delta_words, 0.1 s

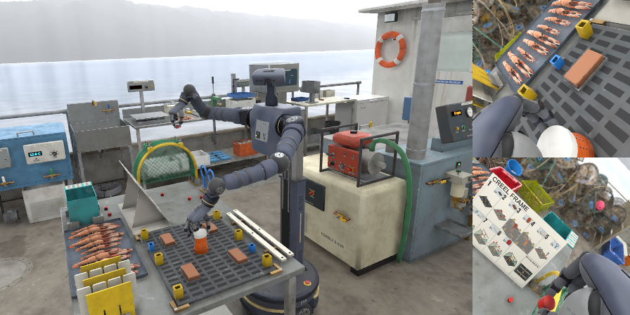R -360 403 1999, 0 100 0, -81 0 -59, 5, tips 15 33 124, 15 61 125, 7 45 64, -10 41 58, -22 41 52. L -181 728 1314, 10 99 4, 97 -11 23, 52, tips 15 -11 124, 24 -78 125, 6 -79 125, -10 -43 56, -22 -42 51. Base. Camera 829, -1 29 96, 100 3 0

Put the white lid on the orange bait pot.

R right 1 close 5t500507498i501492498m500500500r500500500l501499500 L right 1 down 2 tipnear 1 tipleft 6 close 15t501485498i499508499m501508498r500501500l501501501 B500500500
